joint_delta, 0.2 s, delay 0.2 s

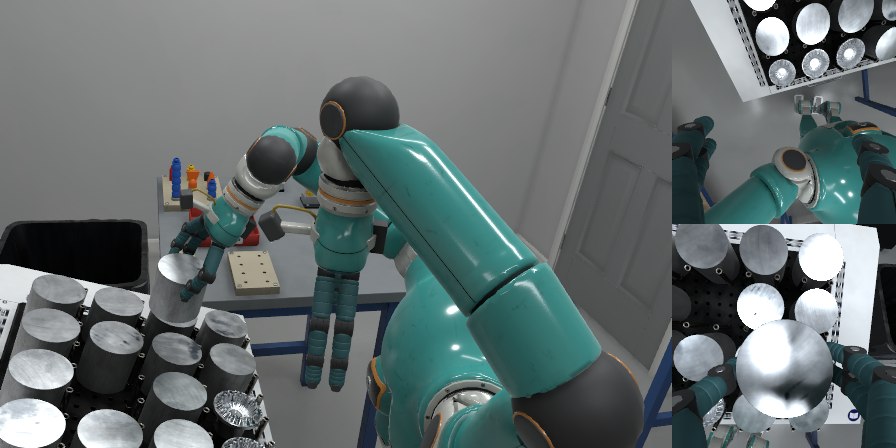R joints 135 53 -63 109 -92 98 -28, 496 -22 1114, 52 9 -85, 38 -91 13, 73, tips 0 -46 145, 12 44 147, -12 45 147. L joints 42 142 33 98 -25 116 -45, 263 264 1244, 0 0 -100, 0 -100 0, 126, tips 0 75 145, 12 -74 147, -12 -74 147. Torso joints 384. Base. Camera 276 811 1630, -1 -90 -43, -99 -5 12

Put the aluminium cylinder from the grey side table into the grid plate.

R508413506408479433334486t500538490i500469494m500470494 L501498500502500500501500
